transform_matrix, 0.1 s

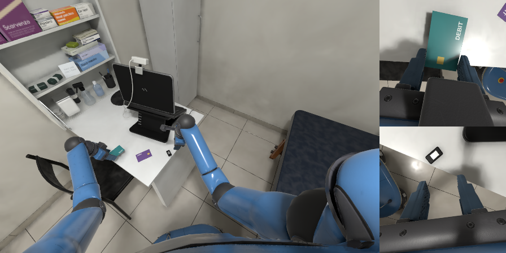R 563 -45 116, 21 21 -96, 97 -20 17, 46. L 616 330 42, 24 -28 -93, -77 -63 -1, 53. Camera 104 -16 824, 61 -14 -78, -22 -98 0
right matrix: 0.153 0.966 0.208 0.563 0.958 -0.197 0.209 -0.045 0.243 0.167 -0.955 0.116; gripper: 0.046
left matrix: 0.587 -0.775 0.235 0.616 -0.722 -0.632 -0.281 0.330 0.366 -0.005 -0.931 0.042; gripper: 0.053

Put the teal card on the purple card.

right matrix: -0.090 0.971 0.223 0.563 0.980 0.046 0.195 -0.039 0.179 0.236 -0.955 0.109
left matrix: 0.510 -0.837 0.199 0.612 -0.783 -0.548 -0.294 0.292 0.355 -0.006 -0.935 0.058; gripper: 0.051
